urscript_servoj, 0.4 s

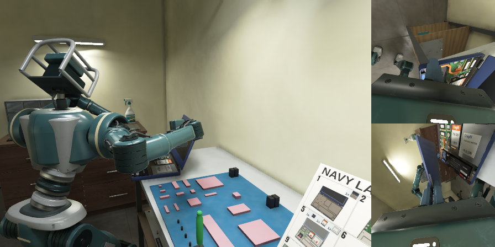R joints 84 140 -82 127 -13 69 11, 231 -369 227, 55 77 -31, -23 -21 -95, 5. L joints 112 11 -129 89 -52 35 -104, 496 -33 27, 9 -41 -91, 35 -84 41, 0. Torso joints 307. Base. Camera -635 -749 490, 93 31 -21, 32 -95 -1
servoj([1.4645, 2.4487, -1.4387, 2.2103, -0.2335, 1.2051, 0.1919]) # right
rq_move(243) # right
servoj([1.9598, 0.1936, -2.2555, 1.5510, -0.9139, 0.6155, -1.8132]) # left
rq_move(255) # left
set_torso([0.307])
set_base([0.000, 0.000, 0.0000])

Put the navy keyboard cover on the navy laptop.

servoj([1.4777, 2.4662, -1.4510, 2.2082, -0.2228, 1.2224, 0.1785]) # right
rq_move(255) # right
servoj([2.0068, 0.1944, -2.2650, 1.6901, -0.9242, 0.5669, -1.7412]) # left
rq_move(254) # left
